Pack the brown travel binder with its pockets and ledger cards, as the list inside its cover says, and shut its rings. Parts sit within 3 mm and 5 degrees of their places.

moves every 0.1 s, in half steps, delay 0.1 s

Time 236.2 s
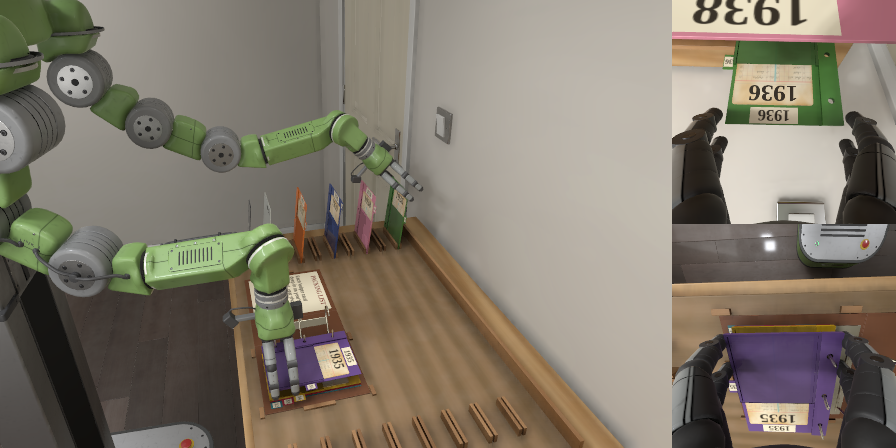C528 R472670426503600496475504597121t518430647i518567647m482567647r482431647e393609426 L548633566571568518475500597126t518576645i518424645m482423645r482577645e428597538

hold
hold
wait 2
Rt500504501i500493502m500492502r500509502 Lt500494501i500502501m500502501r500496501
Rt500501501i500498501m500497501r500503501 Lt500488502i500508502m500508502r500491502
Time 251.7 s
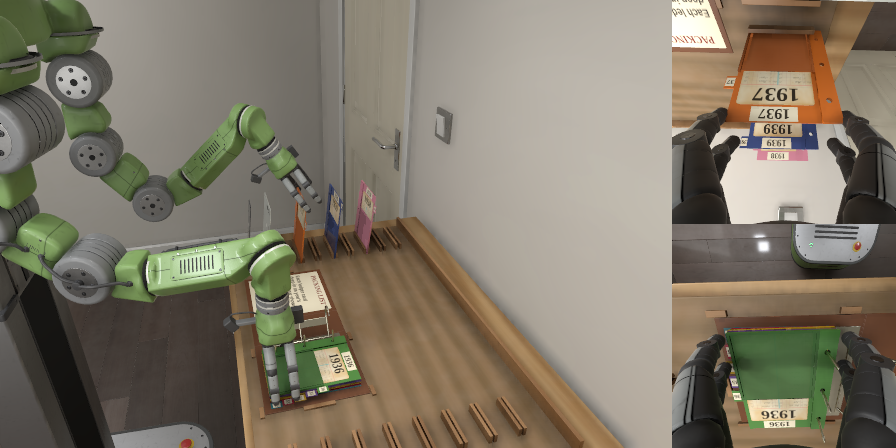C528 R472670426501600501475499597126t519426647i518573646m482573647r482426646e394613426 L480633549554583514475500597122t518569647i518431646m482439647r482562647e385626528

Rm500502500 Lt500495501m500502500r500498500
Rt500499500
R498494499 L496498499
R498488499 L493496500
R497478501 L489492498
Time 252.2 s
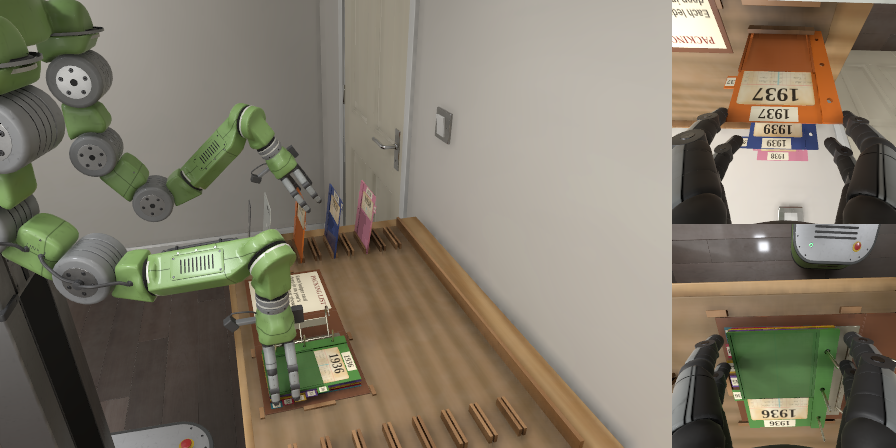C528 R472670426501600501475499597126t519424646i518575646m482576646r482425646e394613426 L480633549554583514475500597121t518569646i518432646m482442648r482559648e385626528

R497464501 L483488496
R499448502 L482486495
R497436501 L485490497
R496430502 L491492499
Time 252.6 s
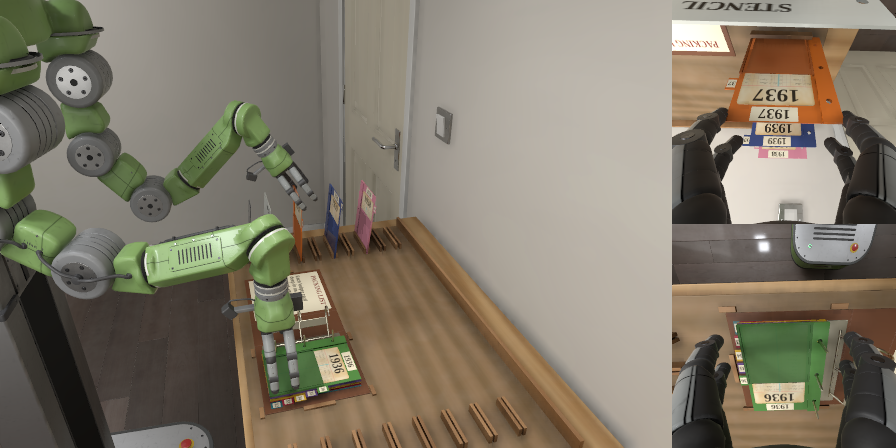C528 R472661426502600501475499597126t519424646i518575646m482576646r482425646e395610426 L477631548554583514475500597121t518569646i518432646m482442648r482559648e384626528

R497432505
R498442506
R499458504
R498476503
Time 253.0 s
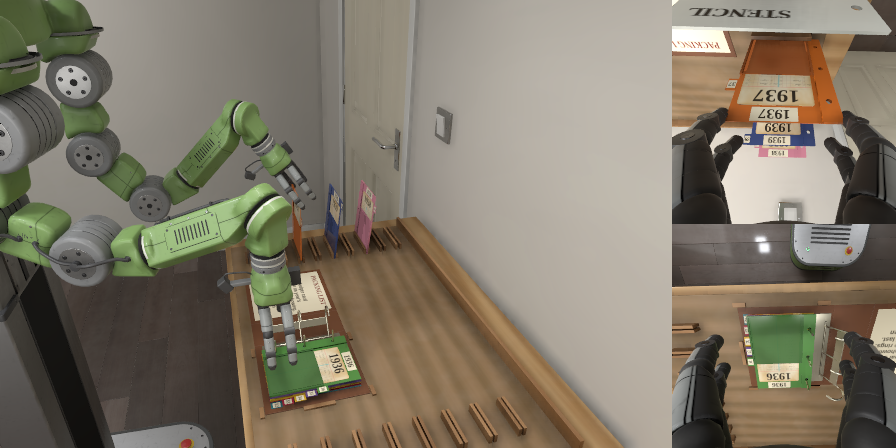C528 R472648427502600501475500597126t519424646i518575646m482576646r482425646e396604426 L477630548554583514475500597121t518569646i518432646m482442648r482559648e383626527

hold
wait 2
R498498499
Rt500496498i500504498m500503498r500496498 L498496499
L498492499
